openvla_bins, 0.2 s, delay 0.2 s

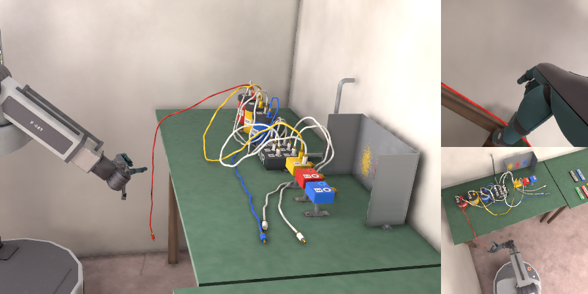R -354 75 2026, 54 -14 83, -83 -24 50, 64, tips 15 -10 122, 15 103 118, 6 36 87, -9 32 78, -18 32 70. Base. Camera 1518, 5 -92 -38

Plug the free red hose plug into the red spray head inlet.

128 131 129 128 128 128 116 128 134 128 129 121 120 128 128 128 128 128 128 128 128 128 128 128 128
